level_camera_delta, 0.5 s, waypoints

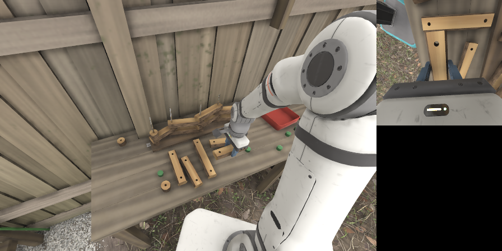R 186 591 391, 0 100 0, -36 0 93, 43. Base. Head 16 48. Camera 713, 0 74 67, 100 0 0

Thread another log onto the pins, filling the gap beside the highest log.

R399444547500487501489 E499500
